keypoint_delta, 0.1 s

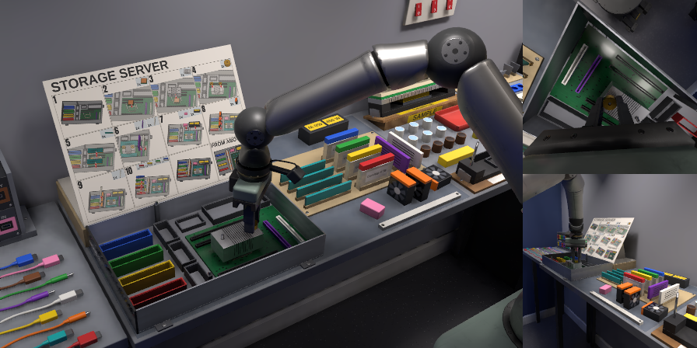R 13 759 910, 1 100 -1, -29 0 -96, 23. Camera 825, 2 57 82, 100 -4 0

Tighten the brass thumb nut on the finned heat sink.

R500500500497500491503500510
